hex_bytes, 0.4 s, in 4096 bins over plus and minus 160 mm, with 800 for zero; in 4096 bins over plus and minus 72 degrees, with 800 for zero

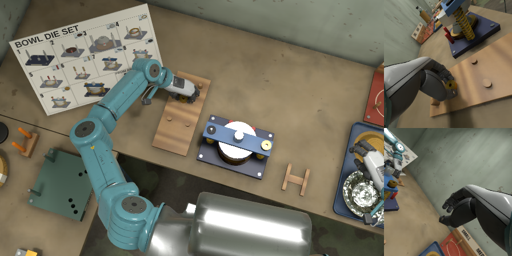R 435 1239 275, -17 86 48, -25 -51 83, 19, tips 15 30 125, 23 64 125, 6 64 125. L -45 1461 525, 0 100 0, -100 0 5, 23, tips 15 -26 125, 24 -63 126, 7 -65 125. Base. Camera 1489, -1 96 28, 100 1 0

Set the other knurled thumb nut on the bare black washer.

800800800800800800CC28008008008008008008008008008AB7805E37F880177CE9B800800800800800800800800800800800800
